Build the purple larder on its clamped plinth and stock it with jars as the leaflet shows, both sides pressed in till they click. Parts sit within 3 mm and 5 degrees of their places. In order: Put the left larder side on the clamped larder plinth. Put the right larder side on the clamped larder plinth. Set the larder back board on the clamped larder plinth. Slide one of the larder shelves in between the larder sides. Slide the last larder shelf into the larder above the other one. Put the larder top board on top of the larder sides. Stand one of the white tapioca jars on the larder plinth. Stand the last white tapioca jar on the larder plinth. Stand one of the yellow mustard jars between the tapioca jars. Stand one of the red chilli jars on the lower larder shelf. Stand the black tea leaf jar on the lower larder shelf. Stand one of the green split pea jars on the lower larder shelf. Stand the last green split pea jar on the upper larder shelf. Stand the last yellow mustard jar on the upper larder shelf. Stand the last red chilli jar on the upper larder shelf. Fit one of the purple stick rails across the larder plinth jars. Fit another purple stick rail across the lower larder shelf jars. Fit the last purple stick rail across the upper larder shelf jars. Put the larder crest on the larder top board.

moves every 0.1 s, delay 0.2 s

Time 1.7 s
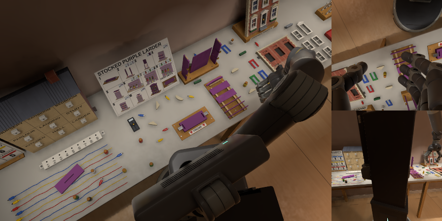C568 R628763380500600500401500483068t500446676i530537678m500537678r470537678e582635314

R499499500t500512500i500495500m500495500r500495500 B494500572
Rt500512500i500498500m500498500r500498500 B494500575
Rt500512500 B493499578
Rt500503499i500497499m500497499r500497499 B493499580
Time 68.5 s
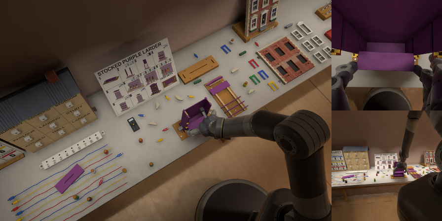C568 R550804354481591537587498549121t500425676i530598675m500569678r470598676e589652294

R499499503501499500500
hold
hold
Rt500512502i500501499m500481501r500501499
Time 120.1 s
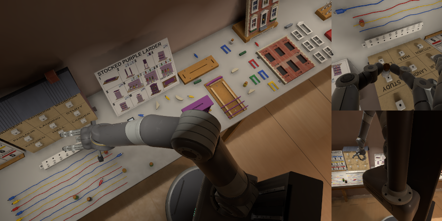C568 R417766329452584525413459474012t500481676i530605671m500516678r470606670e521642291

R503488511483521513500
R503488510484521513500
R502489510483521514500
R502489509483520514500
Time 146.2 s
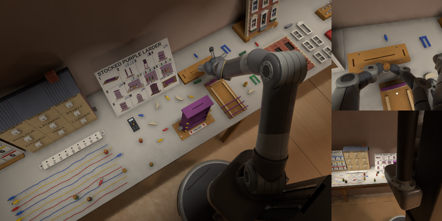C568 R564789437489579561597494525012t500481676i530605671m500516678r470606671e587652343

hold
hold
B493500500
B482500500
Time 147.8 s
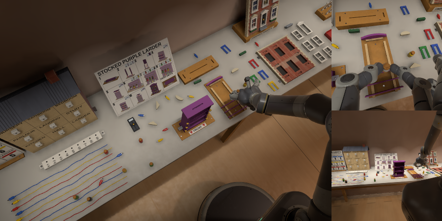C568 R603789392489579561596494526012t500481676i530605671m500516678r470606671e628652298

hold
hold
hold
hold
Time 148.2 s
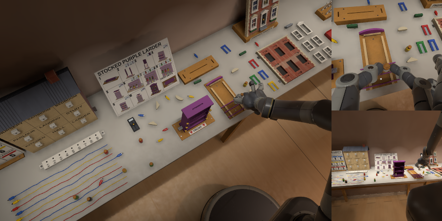C568 R606789389489579561596494526012t500481676i530605671m500516678r470606671e630652295

R493502494
R485506487500499500500
R475510478500497500500
R468513471500496500500
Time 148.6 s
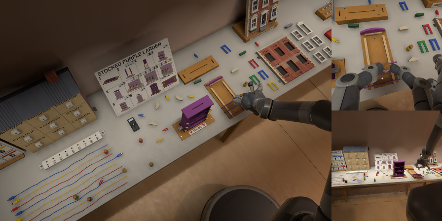C568 R603790388488579561596494526012t500481676i530605671m500516678r470606671e629652295

R463517466500495500500
R459518463500495500500
R458518462500495500500
R459517462500495500500
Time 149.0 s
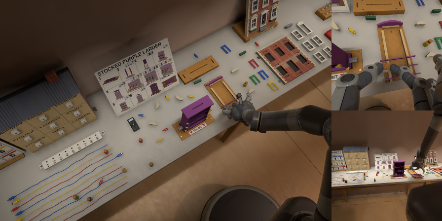C568 R586797372484579560594494534012t500481676i530605671m500516678r470606671e621654296

R459517463500494500500
R459518463500495500500
R462517465500495500500
R467515468500495500500
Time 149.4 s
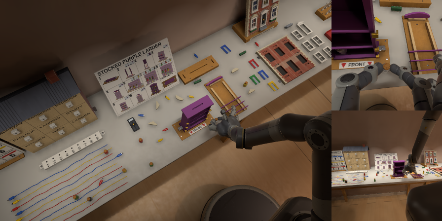C568 R567805356479578558591494541012t500481676i530605671m500516678r470606671e609658297

R476510477
R484507485499498500500
R492503493
R498501498
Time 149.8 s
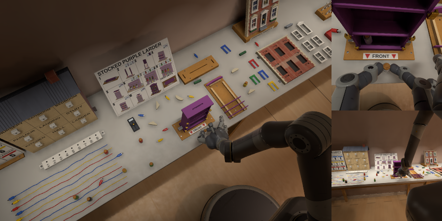C568 R556810346477579557589493545012t500481676i530605671m500516678r470606671e601661297

hold
hold
R500504500
R500509500
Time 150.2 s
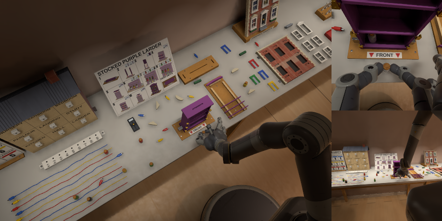C568 R555811345476579557589494546012t500481676i530605671m500516678r470606671e600662297

R500511500
R500509500
R501507499
R501505500
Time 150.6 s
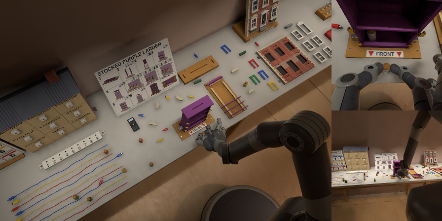C568 R555815345476579557588494546012t500481676i530605671m500516678r470606671e599665300

R500503500
hold
hold
Rt500503499m500495498
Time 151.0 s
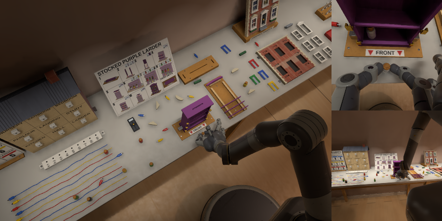C568 R555816345476579557589494546012t500481676i530605671m500516678r470606671e599666301

R500501500t500501500m500498500
Rt500499500m500501500
Rt500498500m500502500
Rt500496500m500503500
Rt500495500m500504500
Rt500493500i500510494m500506500r500509494
Rt500495500i500513491r500514491
Rt500497500i500514490r500515489
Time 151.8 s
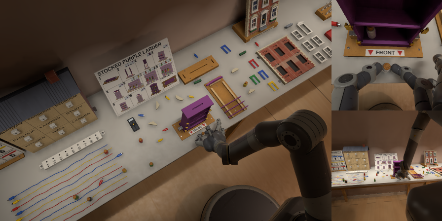C568 R555816345476579557589494546020t500477676i530605671m500520678r470606671e598667301

Ri500511491r500511492
R500500500501500500500i500508494r500506495
R500500500503500501500r500504497
R501501499505500503500i500503498
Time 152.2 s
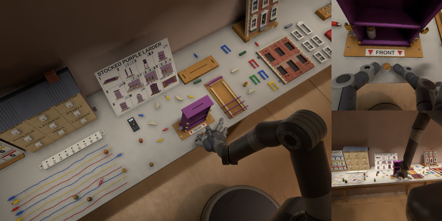C568 R555816345476579557589494546028t500473676i530620660m500524678r470622660e598667301

R501501499507500505500
R501501499510499506500
R501502498513499508500r500501499
R500502498515499509500
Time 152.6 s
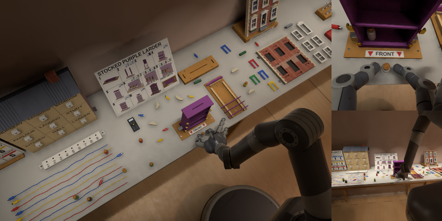C568 R555816345472572563589494546028t500473676i530625657m500524678r470623658e599670303

R500502498514499508500r500502498
R500502498512499507500
R501501499509500506500
R501501500506500504500
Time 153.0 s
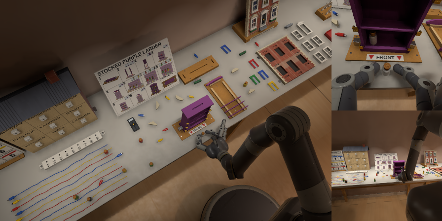C568 R555817344464555575589495546028t500473676i530625657m500524678r470623659e598682311

R500500500504500502500
hold
hold
hold
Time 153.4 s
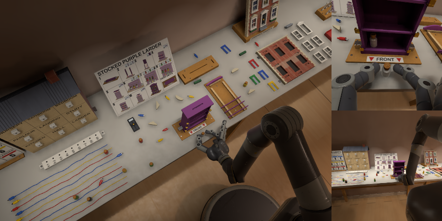C568 R555817344461547579589495546028t500473676i530625657m500524678r470623659e597690314

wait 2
Rt500509500m500491500r500502498
Rt500502499m500496499
Rt500505499i500497503m500493498r500499501
Rt500505500i500500499m500494500r500502498
Rt500504500i500500499m500496500r500503497
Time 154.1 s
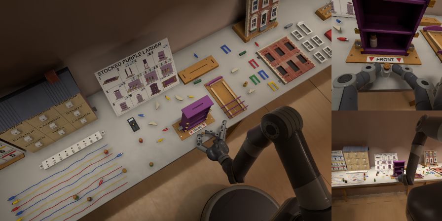C568 R555817344461547580589495546019t500477676i530625657m500520678r470622659e597690314

Rt500504501i500502498m500497501
Rt500501500m500498499
Rt500502499i500497503m500494498r500499500
Ri500493506m500494497r500497503
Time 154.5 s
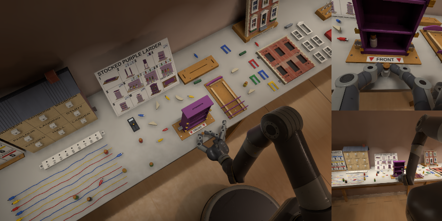C568 R555817344461547580589495546013t500480676i530624657m500517679r470621660e597690314

Rt500505498i500493506m500492497r500496503
R500497500i500492506m500493498r500497502
R500491500i500492506m500494498
R500484500i500492506r500495504
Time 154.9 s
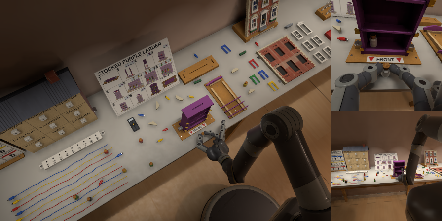C568 R555817344461547580589495546012t500480676i530619661m500515678r470617663e597690314

R500478500i500492505r500494504
R500479500
R500483500i500496503r500499501
R500490500i500498502r500498501
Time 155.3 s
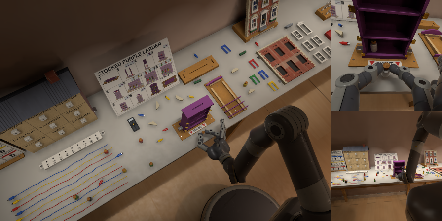C568 R555809344461547580589495546011t500481676i530609669m500515678r470611668e599681311

R500496500
Ri500499500r500500499
Ri500501499r500499500
Ri500501499r500497501
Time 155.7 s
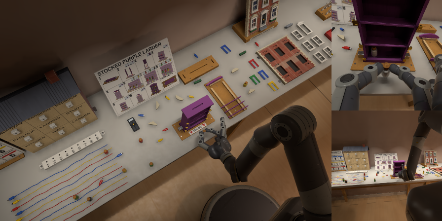C568 R556805344462547580589495546011t500481676i530607671m500515678r470608670e600678309

R499501503i500499500
R498503507
R498506513
R498508518
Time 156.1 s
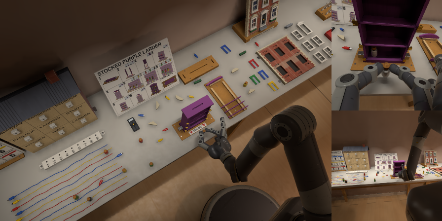C568 R555805344461547580589495546011t500481676i530606670m500515678r470606670e600678310

R497508518
R498507514
R499504508
R500501503
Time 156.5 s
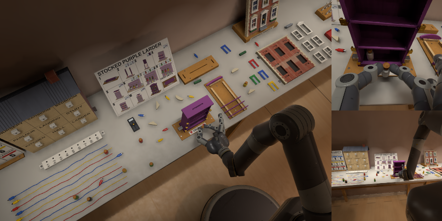C568 R554809351462547580589495546011t500481676i530605671m500515678r470605670e600681311

hold
hold
R496500505
R493500511
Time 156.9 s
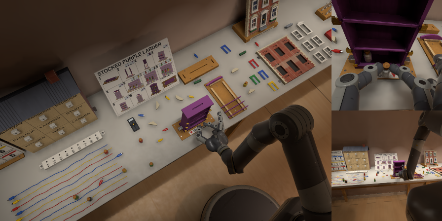C568 R554810353461547580589495546011t500481676i530605671m500515678r470605670e601682312

R492501515499500500500
R491501515
R493501512
R496502507
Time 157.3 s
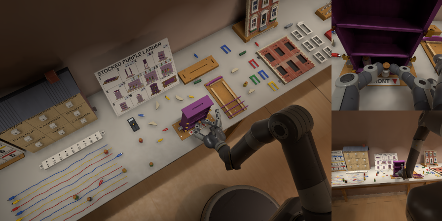C568 R550810359461547579589496546011t500481676i530605671m500515678r470605670e600682311

R498501503
hold
hold
R500501500t500503499m500495498
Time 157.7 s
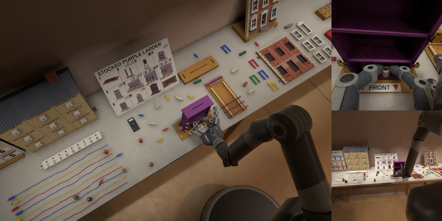C568 R549811361461547579589495546011t500481676i530605671m500515678r470605670e600682312

Rt500501500m500498500
R501500500t500499500m500501500
R501500499t500498500m500502500
R502500498t500497500m500503500
R502500496t500497500
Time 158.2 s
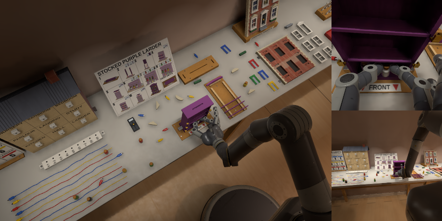C568 R549811361461547579589495546013t500480676i530605671m500516678r470605670e600682312

R505500492t500498500i500504498m500503500r500504498
R507500489i500511493r500511493
R507500489i500513491r500512492
R505500491i500513490r500512491
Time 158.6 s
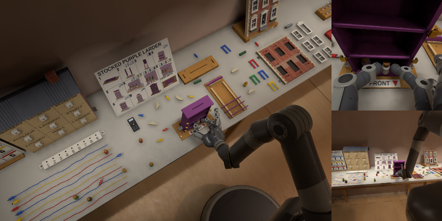C568 R551811359461547579589495546019t500477676i530607670m500519678r470607670e600682312

R503500495i500510492r500509493
R501500498i500507495r500507495
Ri500504497r500505497
Ri500502499
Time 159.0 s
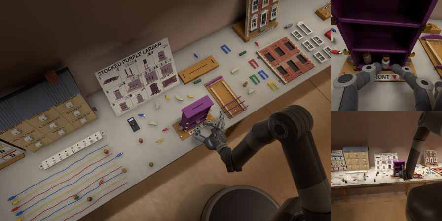C568 R553811355461547579589495546020t500477676i530621659m500520678r470621660e601682312

Rt500505500m500495500r500501499
hold
Rt500505500m500494500r500502498
Rt500505500m500496500
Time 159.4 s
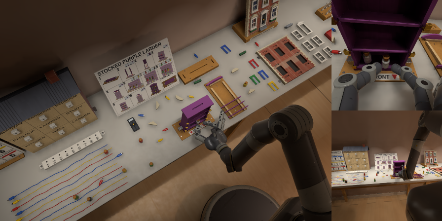C568 R553811355461547579589495546014t500480676i530624658m500517678r470623659e601682312

Rt500503499i500499501m500495498r500501499
Rt500503500i500500499m500498500r500502498
Rt500502499i500499500m500496498r500502498
R498502500501503499500t500499500i500500499m500501500r500503497
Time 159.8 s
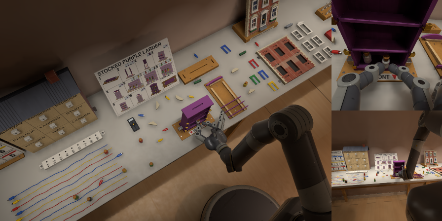C568 R553811355461547579589495546005t500484676i530624657m500512677r470622660e601682312

R497503500502507499500t500501500m500501500r500504496
R495504500503510499500i500503497m500502501
R495504500504511499500i500503497r500505496
R495505499504511499500i500503497r500503497
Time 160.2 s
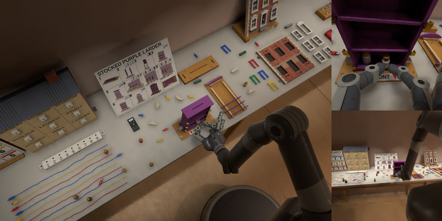C568 R552812356467546583592494540005t500484675i530619662m500512677r470621660e598684312

R495504500504511499500i500503497r500503497
R495504500504512499500i500503497r500501499
R494504500504512499500
R494505500504511498500i500505496
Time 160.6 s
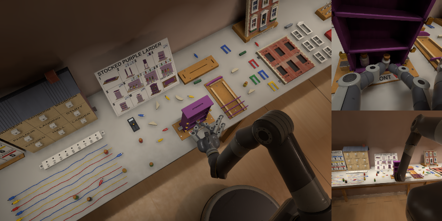C568 R550814356483542589597491523005t500485676i530617664m500513678r470624657e590690311

R496504501504510499500i500506495
R499502505
R502501510i500505496
R505500513i500505496
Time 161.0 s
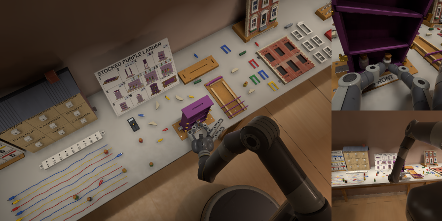C568 R548815356497537593599488508005t500485676i530618663m500513678r470625657e581697308

R505500513i500505496
R504499511500500499500i500503497e508500505
R505499509
R504500506
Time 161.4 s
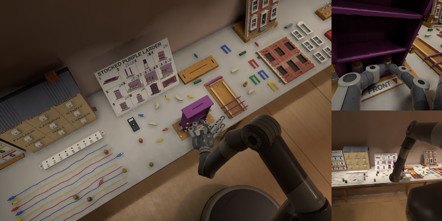C568 R550816362498536593599488507005t500485676i530623659m500513678r470625657e583697309

R501500501
R501500493
R503499487500499500500
R508498482500495501500
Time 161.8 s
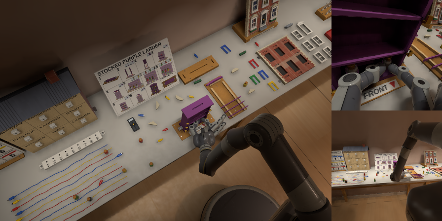C568 R552816363498536593599487507005t500485676i530624657m500513678r470625657e585697311

R512499479500492500500
R513499482500492500500
R509499487500494500500
R505499493500497500500
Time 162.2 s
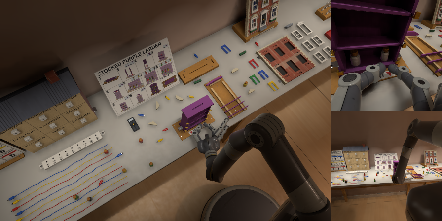C568 R555815355490537592598488515005t500485676i530624657m500513678r470625657e585695310

hold
hold
hold
R508498503t500495500m500504500e508498504
R517495506t500488500m500511500
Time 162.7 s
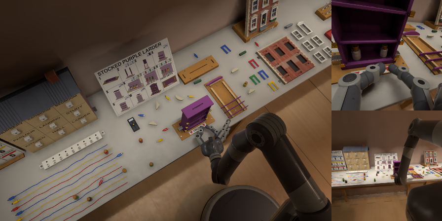C568 R557815352486537592597488520005t500485676i530624657m500513678r470625657e585694310

R529491511499500501500m500511500
R539487514498501501500
R547485516498502501500
R550485517498502502500
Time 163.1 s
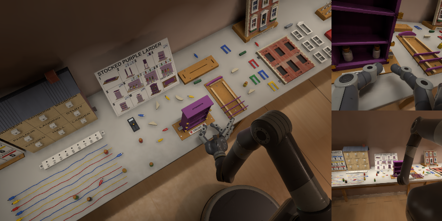C568 R567812356486538592597489519023t500476676i530624657m500522678r470625657e594689312

R550486520
R548487523498501501500
R545490527498501501500
R542493531498502501500
